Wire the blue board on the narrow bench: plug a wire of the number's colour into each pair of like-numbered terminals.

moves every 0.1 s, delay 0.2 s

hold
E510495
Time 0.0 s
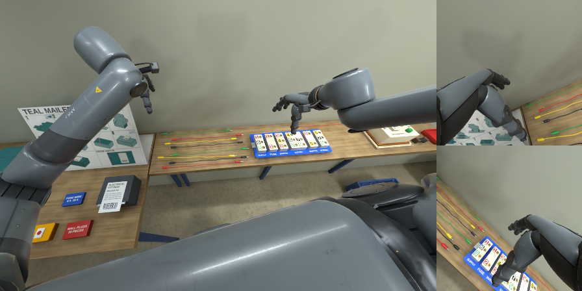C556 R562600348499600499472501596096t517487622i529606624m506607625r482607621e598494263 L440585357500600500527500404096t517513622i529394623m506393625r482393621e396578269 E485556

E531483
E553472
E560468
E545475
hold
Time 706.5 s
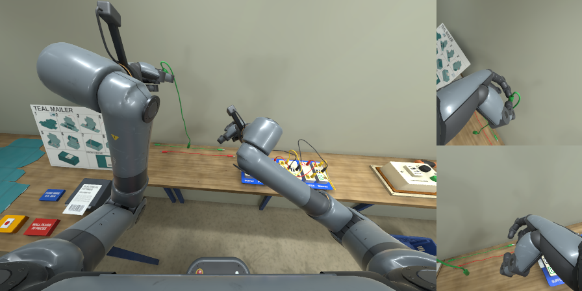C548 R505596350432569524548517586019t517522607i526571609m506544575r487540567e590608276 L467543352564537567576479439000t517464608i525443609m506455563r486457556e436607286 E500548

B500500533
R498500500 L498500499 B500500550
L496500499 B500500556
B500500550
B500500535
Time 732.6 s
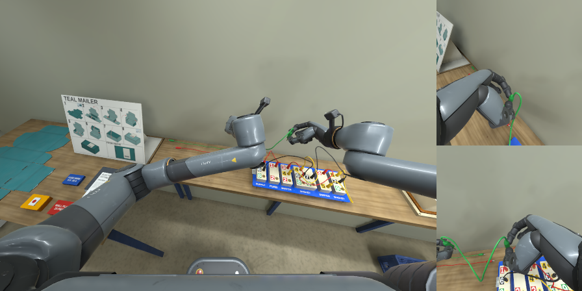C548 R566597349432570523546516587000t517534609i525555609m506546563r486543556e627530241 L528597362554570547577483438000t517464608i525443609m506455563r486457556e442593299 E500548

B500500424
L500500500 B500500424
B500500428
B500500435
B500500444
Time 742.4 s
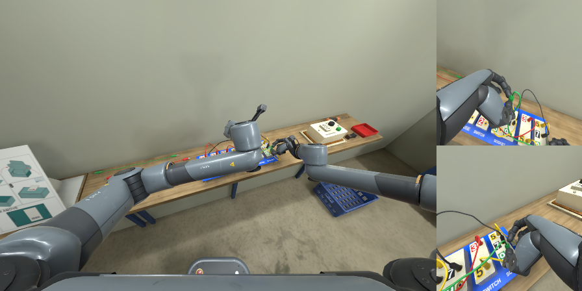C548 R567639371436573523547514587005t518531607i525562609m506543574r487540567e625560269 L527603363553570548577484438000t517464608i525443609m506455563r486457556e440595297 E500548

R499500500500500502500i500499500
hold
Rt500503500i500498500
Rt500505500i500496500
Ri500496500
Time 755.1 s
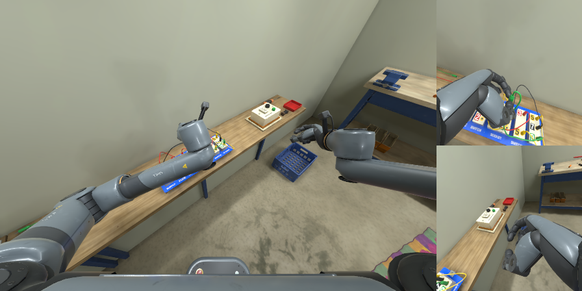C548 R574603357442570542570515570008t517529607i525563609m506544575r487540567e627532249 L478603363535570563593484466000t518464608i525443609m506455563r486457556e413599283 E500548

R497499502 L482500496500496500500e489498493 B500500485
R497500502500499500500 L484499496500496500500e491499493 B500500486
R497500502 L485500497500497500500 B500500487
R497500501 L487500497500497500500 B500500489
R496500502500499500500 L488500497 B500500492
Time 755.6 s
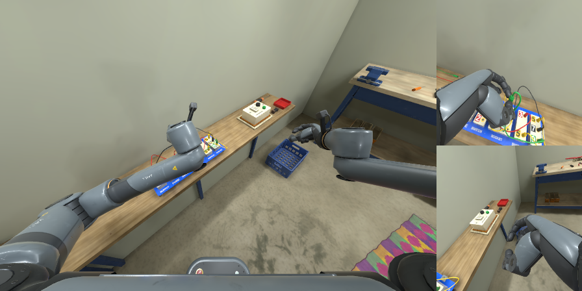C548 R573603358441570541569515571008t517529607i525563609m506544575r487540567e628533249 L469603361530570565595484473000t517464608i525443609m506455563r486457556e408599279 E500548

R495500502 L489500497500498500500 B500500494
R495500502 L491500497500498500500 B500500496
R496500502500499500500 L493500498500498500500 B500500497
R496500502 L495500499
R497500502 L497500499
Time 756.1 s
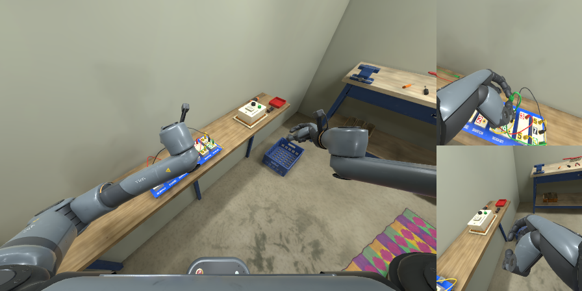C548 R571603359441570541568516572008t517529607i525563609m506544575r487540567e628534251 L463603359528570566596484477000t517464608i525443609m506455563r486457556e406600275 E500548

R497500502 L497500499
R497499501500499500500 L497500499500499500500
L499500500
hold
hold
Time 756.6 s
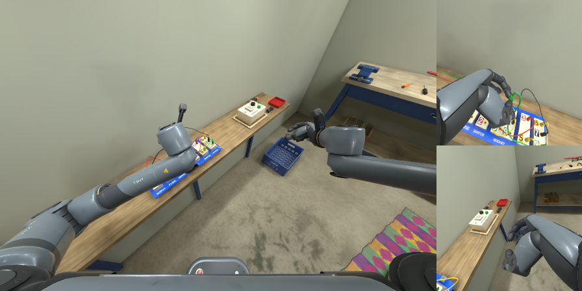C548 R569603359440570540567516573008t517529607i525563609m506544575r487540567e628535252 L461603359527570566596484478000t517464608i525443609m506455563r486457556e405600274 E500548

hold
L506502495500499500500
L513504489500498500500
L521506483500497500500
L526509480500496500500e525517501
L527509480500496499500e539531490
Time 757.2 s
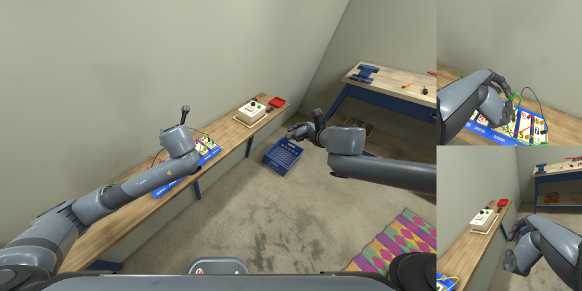C548 R569603359440570540567516573008t517529607i525563609m506544575r487540567e628535252 L464604357526570567597484480000t517464608i525443609m506455563r486457556e407601275 E500548

L524510481500496500500e555543473
L522513483500495500500t503486492i499513492e554537470
L522519486500493500500t504483490i499515490e542523477
L520526492500493500500e533515481
L515532499500492500500t503487493i499512493e528512481
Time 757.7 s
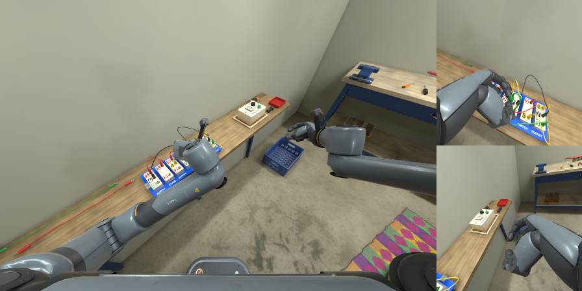C548 R569603359440570540567516573008t517529607i525563609m506544575r487540567e628535252 L476609347521570569598483488000t517464608i525443609m506455563r486457556e428617267 E500548

L509535504500492500500
L506535508500491500500
L501532512500489500500
L494527517500486500500
L487521522500484500500t504485491i499514491
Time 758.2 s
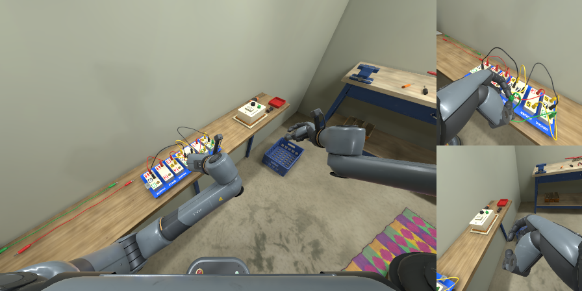C548 R569603359440570540567516573008t517529607i525563609m506544575r487540567e628535252 L483626347510570571599483503000t517464608i525443609m506455563r486457556e442622260 E500548

L483516525500482499500t503486492i499513492
L482511523500484499500t504483490i499515490
L485507518500488500500t504480488i499518487
L489504511500493500500t504481489i499518488e502495511
Lt503485492i499514491m500500499r500500499
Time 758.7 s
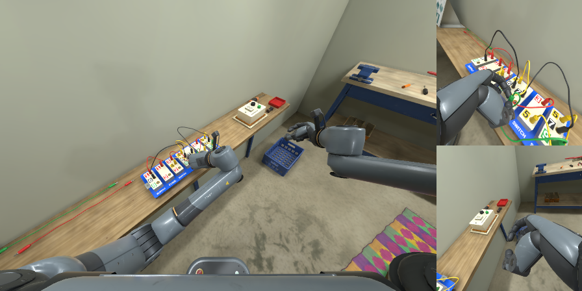C548 R569603359440570540567516573008t517529607i525563609m506544575r487540567e628535252 L476636358490570571594483531000t517464608i525443609m506455563r486457556e451620266 E500548

Lt503487493i499513492
L500499500
hold
hold
hold
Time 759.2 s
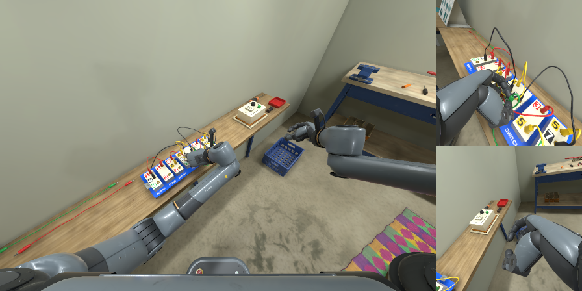C548 R569603359440570540567516573008t517529607i525563609m506544575r487540567e628535252 L473637361485570570591483537000t516464608i525443610m506455562r486457555e452618269 E500548

L500500502
L500501504
L500502504
L500502504
L500502505
L500502505
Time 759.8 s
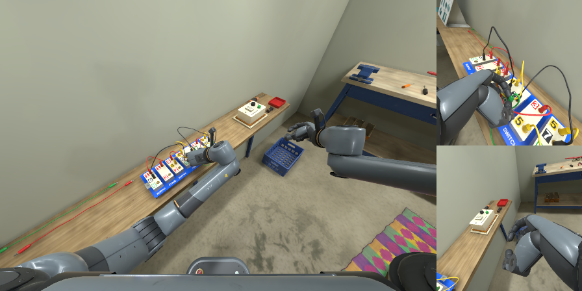C548 R569603359440570540567516573008t517529607i525563609m506544575r487540567e628535252 L473638363485570570591483537000t516464608i525443610m506455562r486457555e452618270 E500548

L500503503
hold
L500502499
hold
L500502500
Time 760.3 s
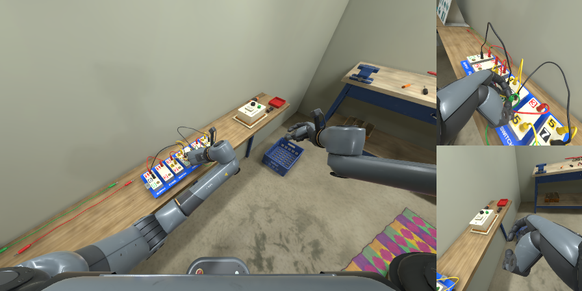C548 R569603359440570540567516573008t517529607i525563609m506544575r487540567e628535252 L473639365485570570591483536000t516464608i525443610m506455562r486457555e452617271 E500548

hold
L500501500
L500502500
hold
L500500500t504483491i499516490m500500501r500500501
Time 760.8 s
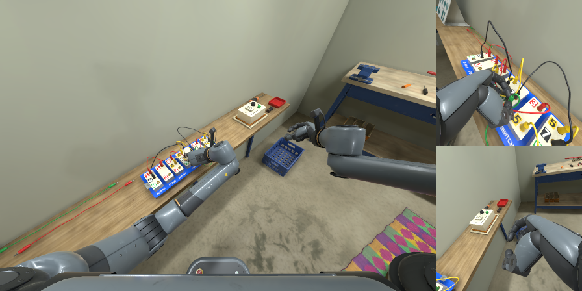C548 R569603359440570540567516573008t517529607i525563609m506544575r487540567e628535252 L473640364485570570591483536000t516464608i525443610m506455562r486457555e452618271 E500548

Lt505482489i499517488
hold
Li499518488
hold
hold
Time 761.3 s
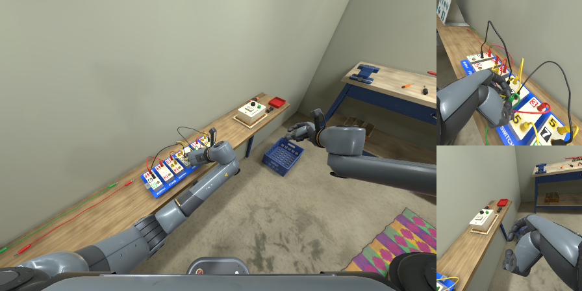C548 R569603359440570540567516573008t517529607i525563609m506544575r487540567e628535252 L473640364485570570591483536000t516464608i525443610m506455563r486457556e453618271 E500548

L500499500t504483491i499516489
L500497499t503487493i499513492
L500497498
L500499496
L500501497
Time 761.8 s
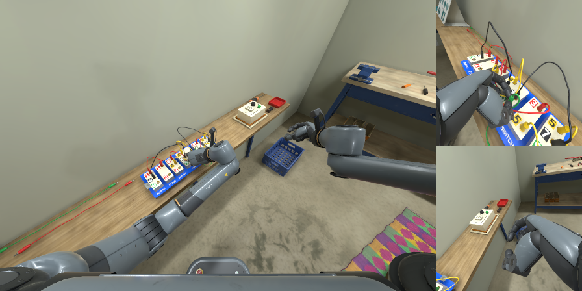C548 R569603359440570540567516573008t517529607i525563609m506544575r487540567e628535252 L474639364485570570591483536000t516464608i525443610m506455563r486457556e453618271 E500548

L500502498
L500502500
L500502500
L500502500
hold
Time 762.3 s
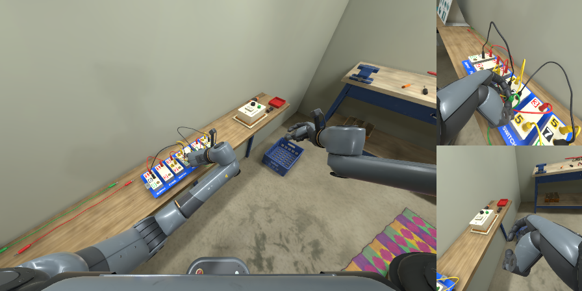C548 R569603359440570540567516573008t517529607i525563609m506544575r487540567e628535252 L474640363485570570592483536000t516464608i525443610m506455563r486457556e452618270 E500548

hold
L500501500
hold
L500502500t504485492i499514491
Lt505483490i499517489
Lt505480489i499519487
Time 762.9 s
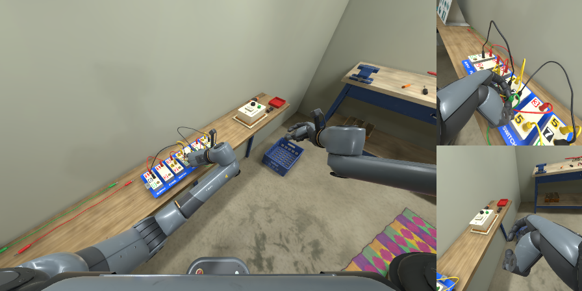C548 R569603359440570540567516573008t517529607i525563609m506544575r487540567e628535252 L474640363485570570591483536000t516464608i525443610m506455563r486457556e452618270 E500548

Lt505478486i498521484
Lt506476484i498523482
Lt507473482i498525480
hold
L500501500
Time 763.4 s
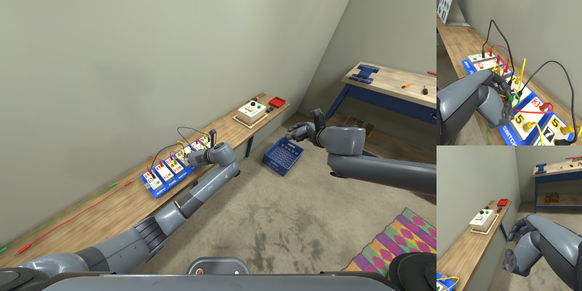C548 R569603359440570540567516573008t517529607i525563609m506544575r487540567e628535252 L474640363485570570591483536000t515463608i525443610m506455563r486457556e452618270 E500548

L500502500
L499503500
L499504500
L500504500
L500505500
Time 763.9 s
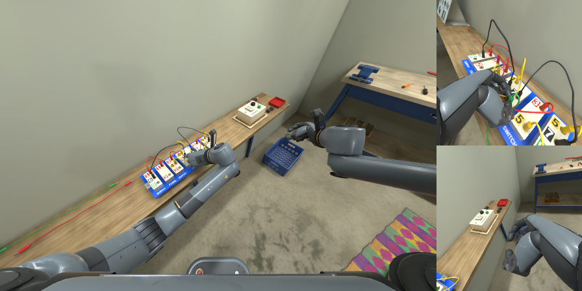C548 R569603359440570540567516573008t517529607i525563609m506544575r487540567e628535252 L473641363485569570592483536000t515463608i525443610m506455563r486457556e452618270 E500548

L500506500
hold
L500504501
L500504501
hold
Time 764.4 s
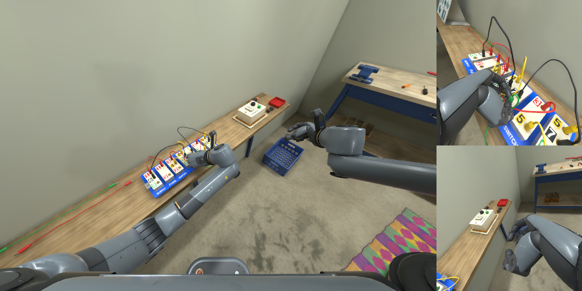C548 R569603359440570540567516573008t517529607i525563609m506544575r487540567e628535252 L473642363485569570591483537000t514463609i525444610m506455563r486457556e453618270 E500548

Lt508472480i498525479
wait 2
Lt508474482i498523482m500500501r500501501
L500500501t506486491i499513491m500501505r500502504
Lt504500497i500499498m500499507r500503507
L500497501t504506498i501494499m500501509r500501505
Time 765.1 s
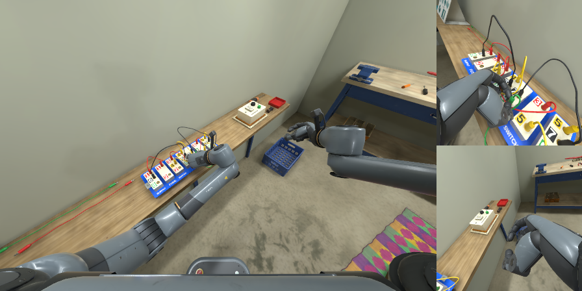C548 R569603359440570540567516573008t517529607i525563609m506544575r487540567e628535252 L473642363485569570591483537000t514463609i525444610m506455563r486457557e452618270 E500548

L501490501t504506499i501493500m500501507r500500506
L501484500t502506500r500500504
L500488501t500502500i500499500
L499495503t499500500
L499499503i500501500
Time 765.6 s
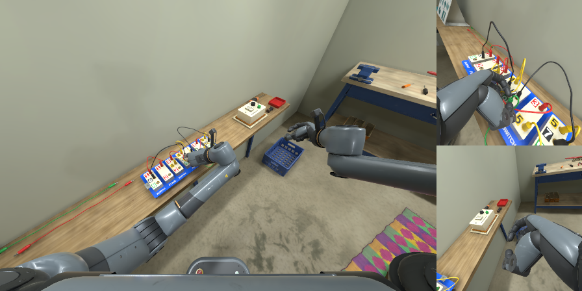C548 R569603359440570540567516573008t517529607i525563609m506544575r487540567e628535252 L474639363485570570591483536005t518469607i525438609m506456574r487459565e453618270 E500548

hold
hold
Lt500496500i499505500
hold
Lt500496500i499505500
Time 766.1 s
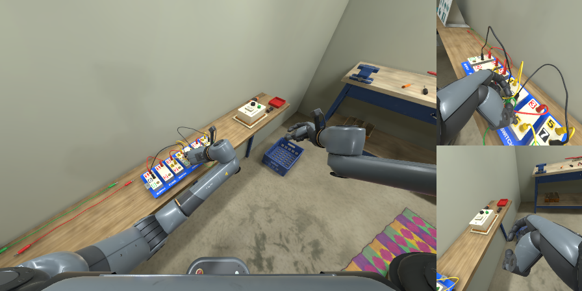C548 R569603359440570540567516573008t517529607i525563609m506544575r487540567e628535252 L473637364485570570591483536005t517469607i525438609m506456575r487460566e453618271 E500548

Lt500497500i499505500
L500501500i499505500
Lt500497500i500500499
Lt501499499i500503498
Lt501494497i499507496m500500498r500500498
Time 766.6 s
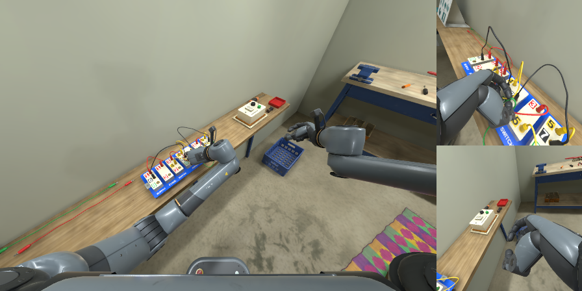C548 R569603359440570540567516573008t517529607i525563609m506544575r487540567e628535252 L473637364485570570591483536000t517465608i525445610m506456575r487460566e453618271 E500548

Lt502491495i499511494m500500497r500500497
Lt502489495i499511494m500500497
Lm500500497r500500497
Li499509495m500500497r500500497
L499501500m500500497
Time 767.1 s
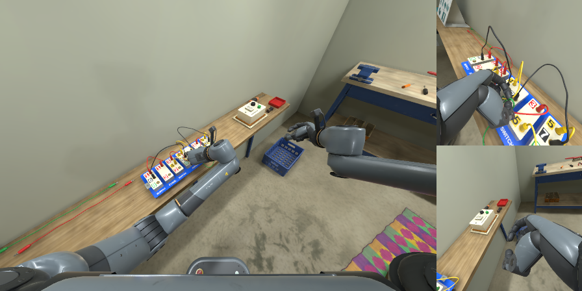C548 R569603359440570540567516573008t517529607i525563609m506544575r487540567e628535252 L473638364485570570591483536000t517464607i524448608m506456572r487460564e453618271 E500548

L499502500t502489495m500500497r500500497
L499504500
L499506500i499509494m500500497r500499497
L499508500
L499510500
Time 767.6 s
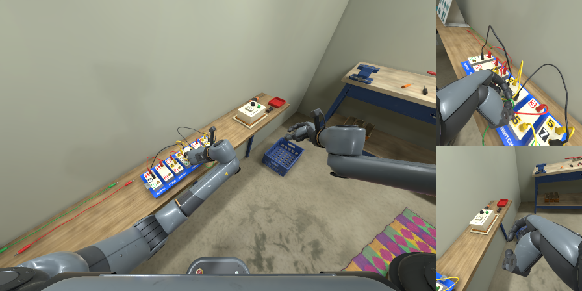C548 R569603359440570540567516573008t517529607i525563609m506544575r487540567e628535252 L473638364485569571591482536000t516464607i524449608m506456567r487459559e453618271 E500548

L498510500i499509495m500499498r500499499
L498510500
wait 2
L499511501
L499513502
L499515502
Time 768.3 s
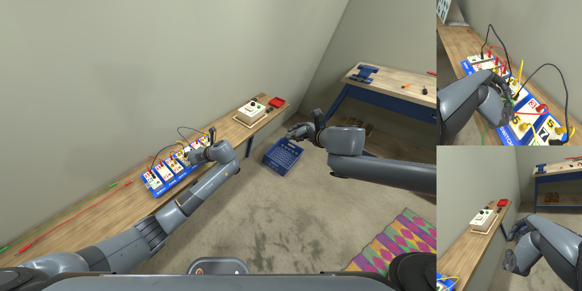C548 R569603360440569540567516573008t517529607i525563609m506544575r487540567e628535253 L473638365485569571591482536000t516464607i524450607m506455564r487458557e453618271 E500548

L499517501
hold
L499516501
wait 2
L499517502
L498517502
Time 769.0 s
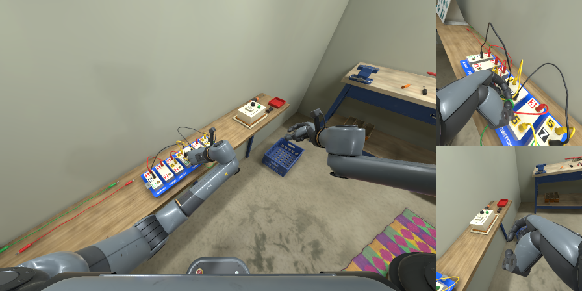C548 R569603360440569540567515573008t517529607i525563609m506544575r487540567e628535253 L473639366486568571591482536000t516464606i524450606m506455564r487458557e453618272 E500548

L498518502
L498519502
hold
hold
L499513502t502490497i499505499
L499508502t501495499i500498502m500501504r500501504
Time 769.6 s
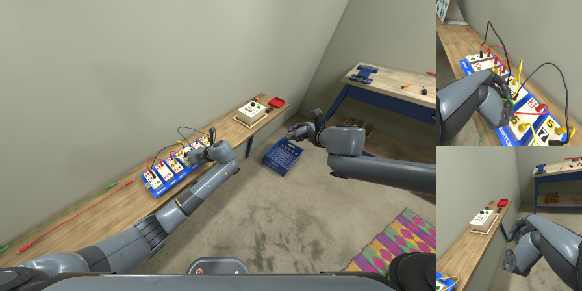C548 R569603360440569540567515573008t517529607i525563609m506544575r487540567e628535253 L473639366486568572591481536000t517465606i524451605m506455564r487458557e453618272 E500548

L499504502t501502501i501491504m500500506r500503507
L499500502t501504501i501488504m500502508r500501506e497498503
L500497499t500505502i501489503m500500507r500500506
L500494496t500505501m500500505r500500504
L501496496i500499500
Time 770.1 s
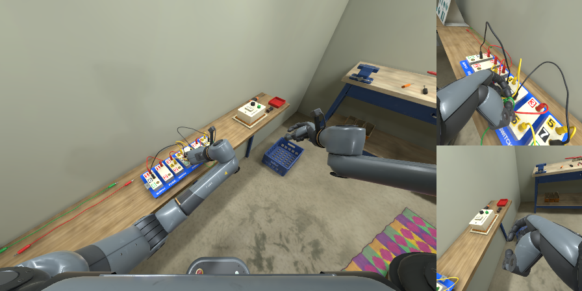C548 R569603359440570540567516573008t517529607i525563609m506544575r487540567e628535252 L473639365485570570591483537001t518467607i525441609m506457571r487460563e453617271 E500548

L501498498t500501500
Lt500499500
Lt500496500i500503500
Lt500495500i500505500
Li500505500
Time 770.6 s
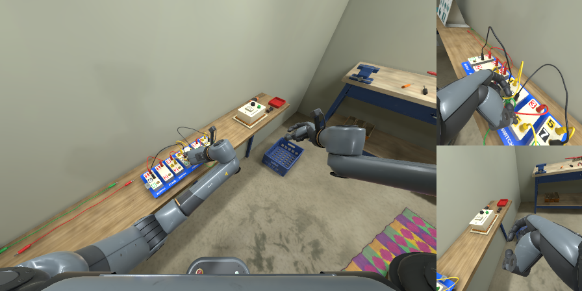C548 R569603359440570540567516573008t517529607i525563609m506544575r487540567e628535252 L473638364485570570591483536006t517470608i525438609m506456575r487460567e452618271 E500548

Li500505500
Lt500498500i500505500
Lt500497500i500505500
Lt500496500i500505500
Lt500501500i500505499
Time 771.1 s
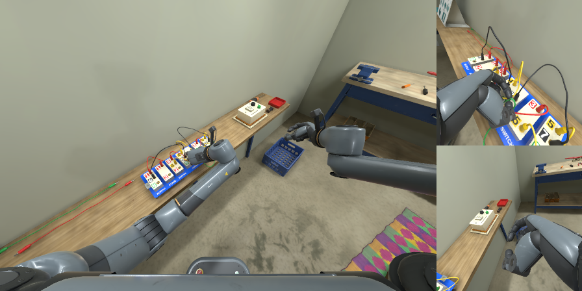C548 R569603359440570540567516573008t517529607i525563609m506544575r487540567e628535252 L473638364485570570591483536000t517465608i525446609m506456575r487460567e453618271 E500548

Lt501496498i500505497m500500499r500500499
Lt501491495i499508494m500500497r500500497
L500501500t502487494i499511492
Lm500500497r500500497
Lt502489495i499509494m500500497r500500497
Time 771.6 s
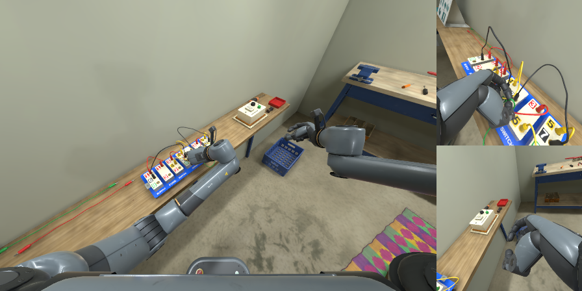C548 R569603359440570540567516573008t517529607i525563609m506544575r487540567e628535252 L473638364485570570591483536000t517464608i524449609m506456573r487460565e453618271 E500548

L499502500t502488494i499510493m500500497r500500497
L499504500m500500497r500500497
L499505500i499510494m500500497r500500497
L499507500m500500497
L499509500m500500497r500499498
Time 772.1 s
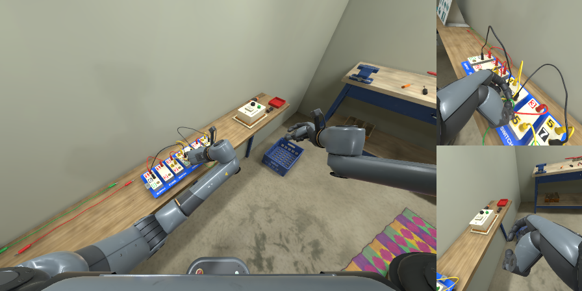C548 R569603359440570540567516573008t517529607i525563609m506544575r487540567e628535252 L473638364485569571591482536000t517464608i524449608m506456568r487460560e453618271 E500548

L499511500
Lm500499498r500499499
hold
Lr500499499
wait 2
L498512501
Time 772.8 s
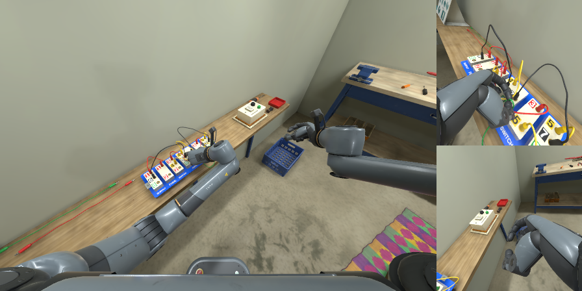C548 R569603360440569540567516573008t517529607i525563609m506544575r487540567e628535253 L473638365485569571591482536000t517464607i524450608m506455564r487458557e453618272 E500548

L498513502
L498515502
L498517502
L498517502
hold
hold
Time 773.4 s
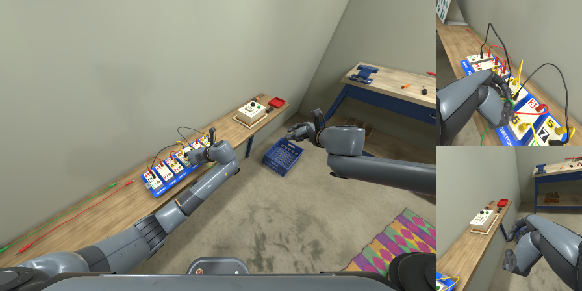C548 R569603360440569540567515573008t517529607i525563609m506544575r487540567e628535253 L473639366485568572591482536000t516464607i524450606m506455564r487458557e453618272 E500548

L499516502
L498517502
L498518503
L498519503
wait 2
L499513502t502489497i499506499
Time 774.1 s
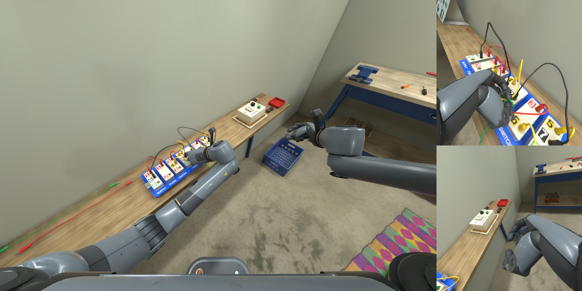C548 R569603360440569540567515573008t517529607i525563609m506544575r487540567e628535253 L473639366486568572591482536000t516465606i524451605m506455564r487458557e453618273 E500548

L499508502t502495499i500499501m500501504r500501504
L499504502t501502500i501491503m500499507r500501505
L499500502t501504501i501488503m500501510r500501505
L500497499t500505501i501488503r500500506
L501494496t500504501i501494501r500501505
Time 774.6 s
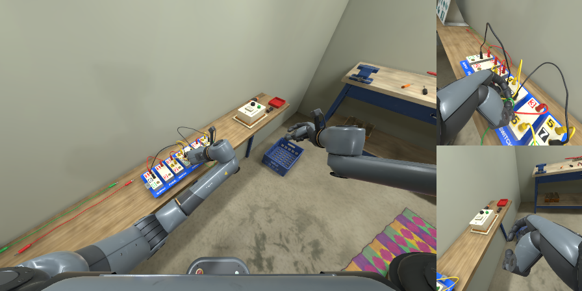C548 R569603359440570540567516573008t517529607i525563609m506544575r487540567e628535252 L473639365486570570591482536000t517465606i525445607m506455569r487459561e453617271 E500548

Lt500503501i500499500
Lt500501500
Lt500496500i500503500
Lt500494500i500505500
hold
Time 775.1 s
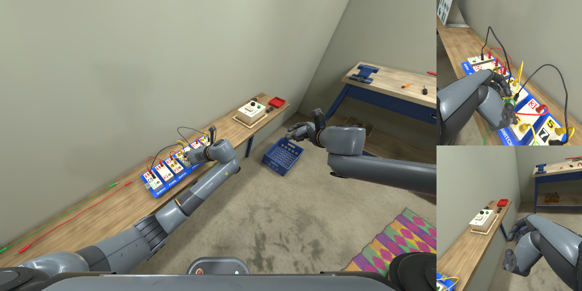C548 R569603359440570540567516573008t517529607i525563609m506544575r487540567e628535252 L473637364485570570591483536006t517470608i525438609m506457575r487460566e453618271 E500548

Li500505500
Lt500498500i500505500
Lt500497500i500505500
Lt500497500i500505500
Lt500501500i500503500
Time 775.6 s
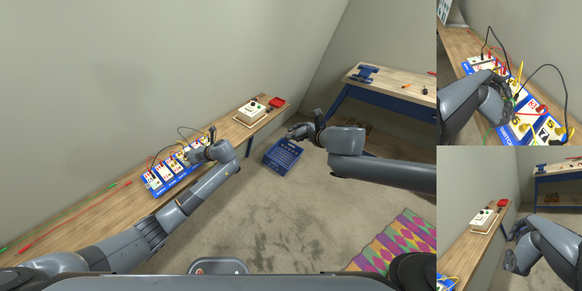C548 R569603359440570540567516573008t517529607i525563609m506544575r487540567e628535252 L473638364485570570591483536000t517464608i525445609m506457575r487460567e453618271 E500548

Lt501496497i500504497m500500499r500500499
Lt501491495i499508495m500500497r500500497
L500501500
Lm500500497r500500497
Lt502490496m500500497r500500497
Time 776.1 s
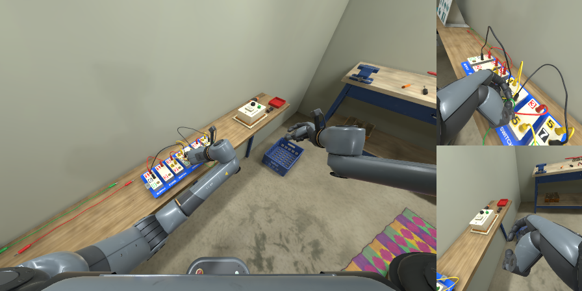C548 R569603359440570540567516573008t517529607i525563609m506544575r487540567e628535252 L473638364485570570591483536000t517464608i524448609m506456573r487460565e453618271 E500548

L499502499t502489495i500508495m500500497r500500497
L499503500i499509494m500500497r500500497
L499505500t502488494m500500497r500500497
L499507500m500500497
L499509500m500500497r500499498
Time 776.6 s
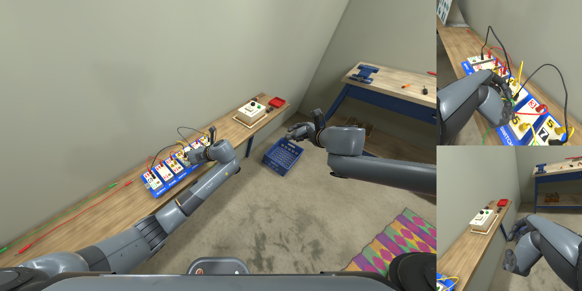C548 R569603359440570540567516573008t517529607i525563609m506544575r487540567e628535252 L473638365485569571591482536000t517464608i524449609m506456568r487460560e453618271 E500548

L499511500m500500497
hold
Lm500499499r500499499
hold
hold
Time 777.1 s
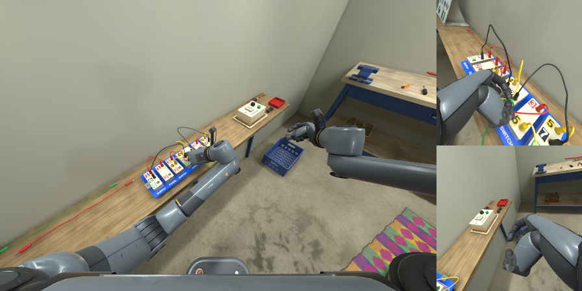C548 R569603360440569540567516573008t517529607i525563609m506544575r487540567e628535253 L473638365485569571591482536000t517464607i524449608m506456564r487459557e453618271 E500548

L498512501
L498513503
L498515503
L498517502
hold
L499516501
hold
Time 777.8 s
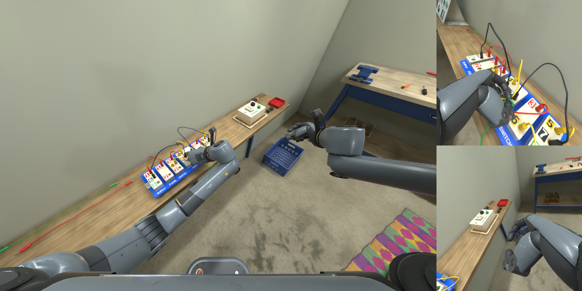C548 R569603360440569540567515573008t517529607i525563609m506544575r487540567e628535253 L473639366485568572591482536000t517464607i524450606m506455564r487458557e453618272 E500548

hold
L498516502
L498517503
L498518503
L498518502
L498518502
hold
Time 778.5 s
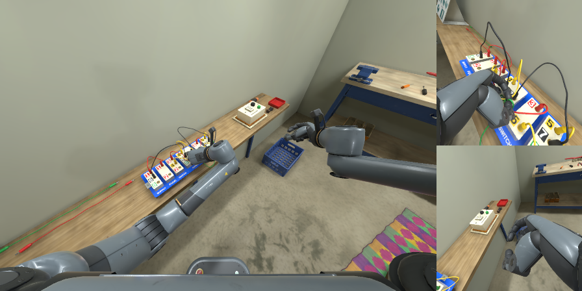C548 R569603360440569540567515573008t517529607i525563609m506544575r487540567e628535253 L473639367486568572591482536000t517464606i524450605m506455564r487458557e453618272 E500548

L498518502
hold
hold
L498519502
L497520503
L497521503e497501501
L497521502
L497521502
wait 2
